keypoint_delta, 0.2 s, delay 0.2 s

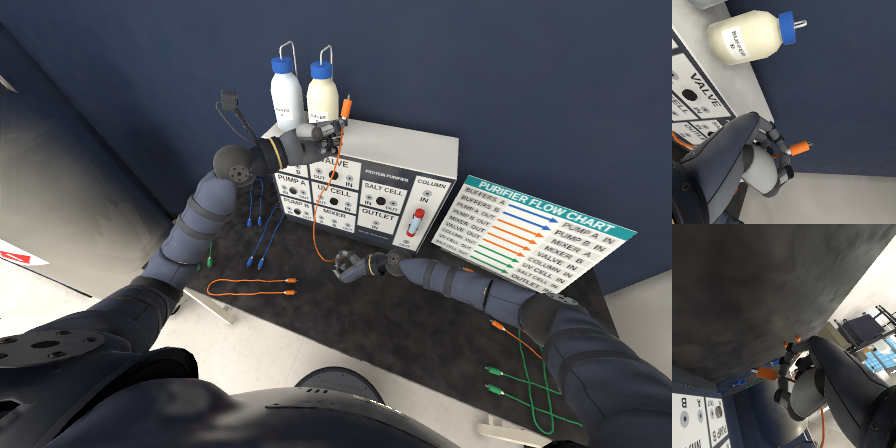R -7 652 374, -72 14 68, -42 69 -59, 0, tips 18 37 107, 23 51 108, 7 45 63, -10 43 56, -22 42 51. L 24 212 412, 94 -34 -9, -23 -40 -89, 0, tips 18 -37 106, 19 -53 108, 6 -45 65, -10 -43 57, -22 -41 52. Base. Head 11 52. Camera 763, 0 78 62, 100 0 0

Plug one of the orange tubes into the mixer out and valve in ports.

R510440535468494462481503472t500509495i498493495m500500501r500499500l500500500 L459582475515540538508550533t500495497i501505497m500500500r500501500l500500499 B500500500
